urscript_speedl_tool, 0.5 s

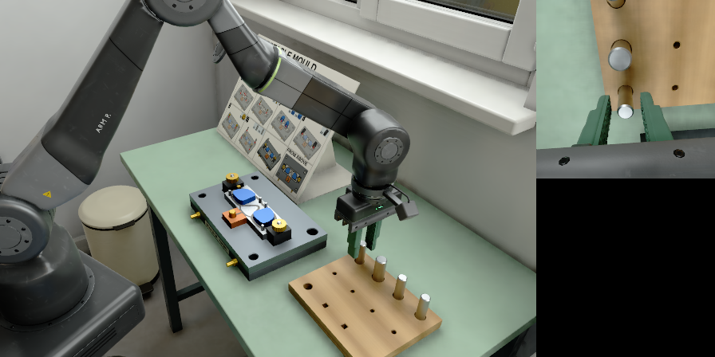R 173 562 612, 0 100 0, -85 0 -52, 30. Camera 611, 0 56 83, 100 0 0

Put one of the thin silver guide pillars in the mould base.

speedl(in_tool([-0.001, 0.001, 0.001, 0.01, 0.01, 0.00]), a=5)
rq_move(254)
